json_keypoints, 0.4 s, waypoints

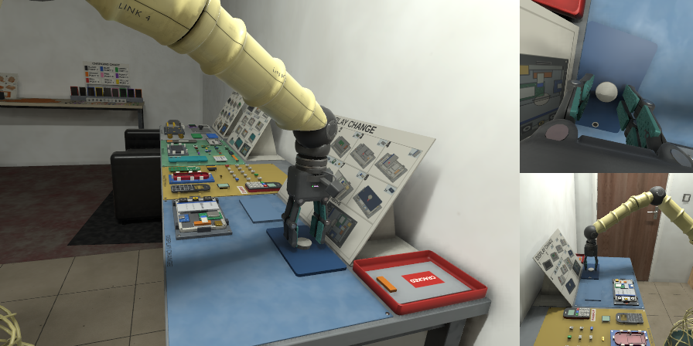R 862 -121 38, 0 -1 -100, -100 -7 0, 51. Base. Camera 613 -692 354, 23 93 -29, 97 -23 5
{"arm": {"points": [861.8, -120.0, 158.4, 897.9, -118.0, 38.6, 826.7, -123.1, 38.3]}, "base": [0.0, 0.0, 0.000]}

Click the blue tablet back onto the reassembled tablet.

{"arm": {"points": [861.2, -120.6, 147.9, 897.4, -118.7, 28.1, 826.2, -123.8, 27.8]}}
